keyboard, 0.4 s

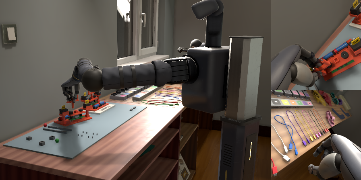R 378 340 2175, 9 100 2, -9 -1 100, 13, tips 15 27 124, 15 66 126, 7 44 74, -10 40 66, -22 39 60. L -320 411 1645, -2 100 -2, 78 0 -63, 4, tips 15 -37 124, 24 -56 125, 6 -55 125, -10 -43 56, -22 -42 51. Base. Camera 551, 0 21 98, 100 -2 0

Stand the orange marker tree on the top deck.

R> x1 L> d5 f17 w45 i1 e2 l1 x4
